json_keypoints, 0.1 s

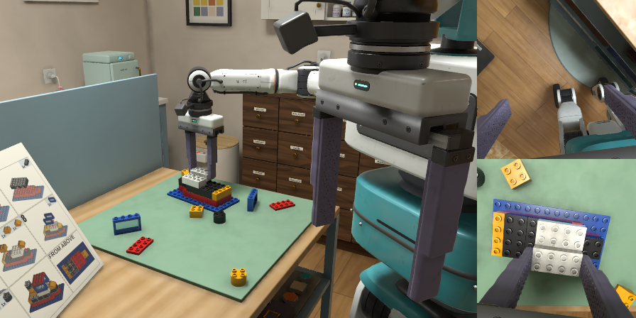R 219 -646 923, -1 0 -100, 46 -89 0, 62. L 339 155 1145, 0 0 -100, 0 -100 0, 128. Base. Camera 599 431 1354, -39 -86 -33, -91 42 0
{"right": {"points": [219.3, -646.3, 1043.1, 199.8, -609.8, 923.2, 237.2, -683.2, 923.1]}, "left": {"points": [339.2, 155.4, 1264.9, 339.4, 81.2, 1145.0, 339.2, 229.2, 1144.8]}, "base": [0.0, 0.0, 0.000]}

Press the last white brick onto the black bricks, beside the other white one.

{"right": {"points": [219.1, -646.4, 1036.1, 203.5, -613.8, 916.1, 235.9, -678.6, 916.2]}, "left": {"points": [339.2, 155.5, 1264.9, 339.4, 81.4, 1145.0, 339.2, 229.4, 1144.8]}}
